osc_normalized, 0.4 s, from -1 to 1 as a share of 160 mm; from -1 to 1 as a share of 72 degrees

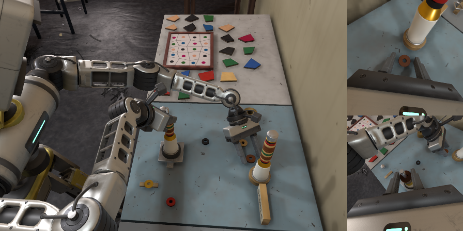R 415 160 191, 38 60 -71, 84 -54 -1, 30. L 683 156 16, 38 -59 -71, -84 -54 0, 49. Base. Camera 535 -427 848, -12 66 -74, 99 11 -5

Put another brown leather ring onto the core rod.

[-0.002, 0.001, -0.009, 0.000, 0.000, 0.000, 0.18, 0.000, 0.000, 0.000, 0.000, 0.000, 0.000, 0.84, 0.000, 0.000, 0.000]
